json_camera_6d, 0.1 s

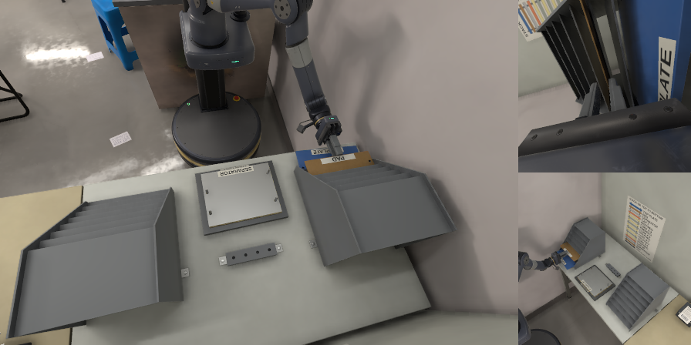R 260 -61 841, 23 88 -42, -8 45 89, 18. Base. Camera 798, 8 -45 -89
{"arm": {"position": [0.260, -0.061, 0.841], "rotation": [-0.970, 0.170, -0.175, -0.083, 0.447, 0.891], "gripper": 0.018}, "base": [0.000, 0.000, 0.000]}

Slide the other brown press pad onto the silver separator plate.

{"arm": {"position": [0.263, -0.052, 0.836], "rotation": [-0.970, 0.171, -0.176, -0.082, 0.447, 0.891], "gripper": 0.018}, "base": [0.000, 0.000, 0.000]}
